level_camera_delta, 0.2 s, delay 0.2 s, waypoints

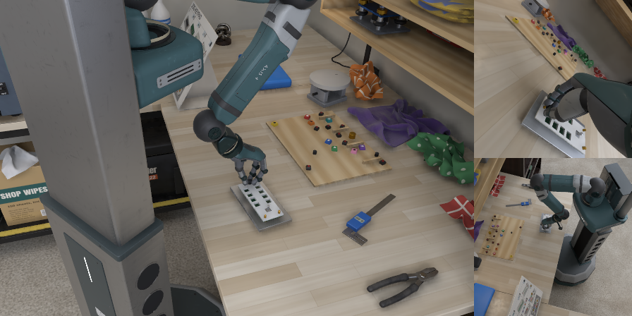R 43 718 878, 0 100 0, 92 0 40, 4, tips 14 38 125, 24 55 125, 5 58 125. Base. Camera 761, 1 59 81, 100 -2 0

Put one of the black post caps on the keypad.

R500501500500500500526t500488499i501513500m500512500 B500500500
